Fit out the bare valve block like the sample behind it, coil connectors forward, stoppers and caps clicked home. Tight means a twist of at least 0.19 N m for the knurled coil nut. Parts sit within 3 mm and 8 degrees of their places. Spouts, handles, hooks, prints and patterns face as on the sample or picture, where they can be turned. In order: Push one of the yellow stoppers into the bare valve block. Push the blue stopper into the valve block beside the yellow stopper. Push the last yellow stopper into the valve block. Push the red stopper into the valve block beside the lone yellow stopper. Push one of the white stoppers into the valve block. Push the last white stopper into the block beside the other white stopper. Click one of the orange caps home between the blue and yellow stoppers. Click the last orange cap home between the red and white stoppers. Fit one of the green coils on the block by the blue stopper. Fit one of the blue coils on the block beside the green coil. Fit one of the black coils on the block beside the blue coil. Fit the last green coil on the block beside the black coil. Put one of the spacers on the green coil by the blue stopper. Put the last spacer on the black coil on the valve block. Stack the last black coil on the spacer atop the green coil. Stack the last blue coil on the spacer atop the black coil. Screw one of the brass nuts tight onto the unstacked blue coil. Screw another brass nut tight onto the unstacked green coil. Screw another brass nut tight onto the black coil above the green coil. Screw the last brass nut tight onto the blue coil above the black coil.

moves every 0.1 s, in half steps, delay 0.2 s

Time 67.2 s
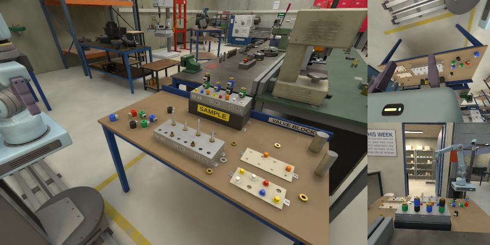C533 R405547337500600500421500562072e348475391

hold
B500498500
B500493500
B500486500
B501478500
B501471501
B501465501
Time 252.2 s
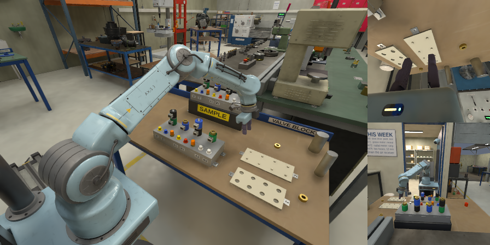C533 R580617405521596483561501579036e497538389

R604544520502402478500
R595544520505410480500
R582546519506420482500
R563542515506436485500
R540538507505462491500
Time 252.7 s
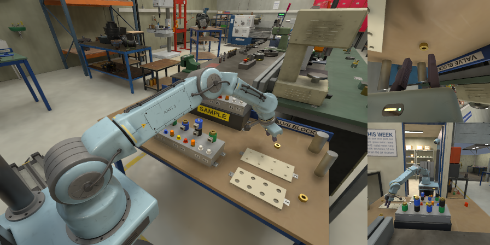C533 R609629410541590512472500596036e519551373

R516528505505484496500
R504516505503494499500
hold
hold
hold
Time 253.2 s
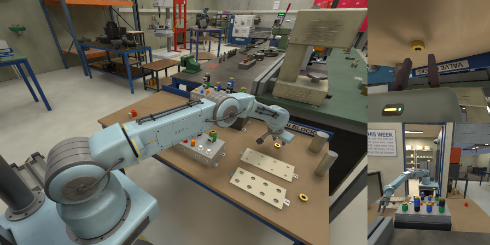C533 R618637412540587528442500582036e529566363

hold
R499514497
R501526494
R502530492
R502524497500500500464
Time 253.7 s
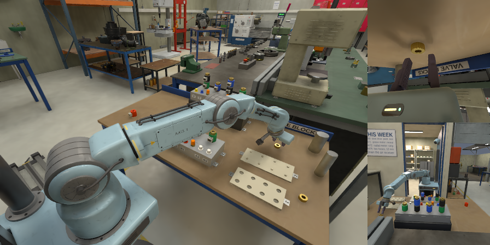C533 R618640411540587528442500582036e529567363

R501514498
hold
hold
hold
hold
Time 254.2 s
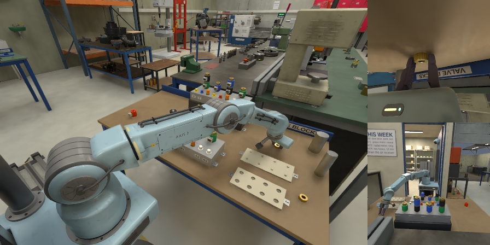C533 R619643411540587528442500582027e529570363

R500498500
R499486502
R493472500500498500500
R471460506500486500500
R446456512500474500500
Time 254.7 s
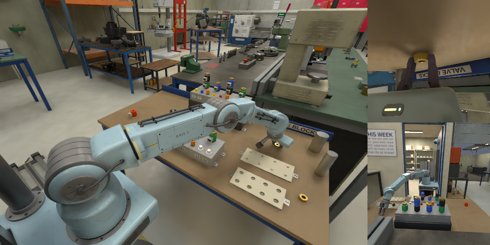C533 R618641411540587528442500582027e529569363

R421454518500464500500
R401456522500456500500
R387456526500450500500
R382458525500446500500
R380462526499444502500e484430465
